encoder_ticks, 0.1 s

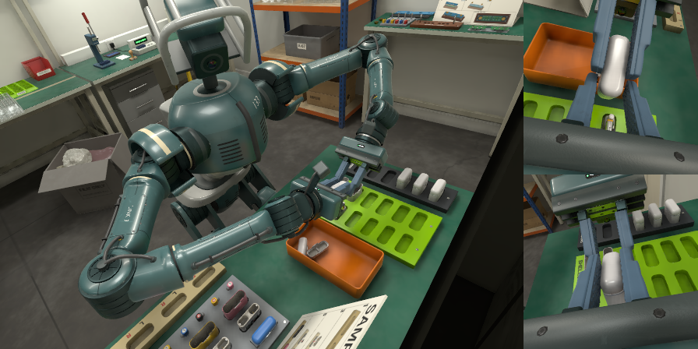R joints 91 47 -94 118 135 -25 130, 395 28 153, 0 94 -34, 100 0 0, 21. L joints 108 55 -112 119 -36 33 -60, 393 46 129, 0 -85 -52, -100 0 -1, 29. Torso joints 265. Base. Camera 667 -430 643, -59 50 -63, 73 67 -15
3083,2585,978,3388,3588,1761,3523,21,3280,2675,770,3403,1638,2425,1371,29,265,0,0,2048

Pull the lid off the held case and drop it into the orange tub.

3083,2585,979,3388,3589,1761,3524,0,3163,2696,842,3398,1701,2399,1265,29,265,0,0,2048
